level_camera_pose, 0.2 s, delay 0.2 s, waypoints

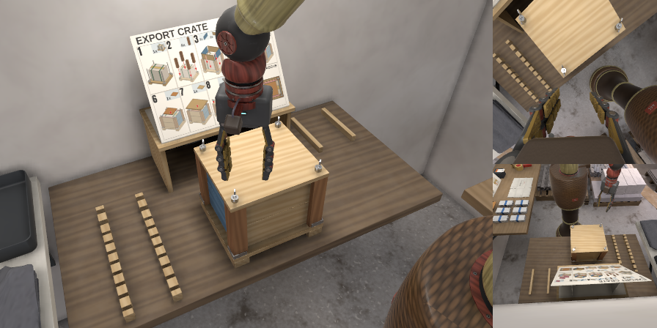R -14 531 579, -1 100 1, 98 1 -17, 65. Base. Camera 917, -2 67 74, 100 3 0
R497633395499600501598501483065 B500500500

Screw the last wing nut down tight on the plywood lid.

R497633394500600500598500482065 B499500500
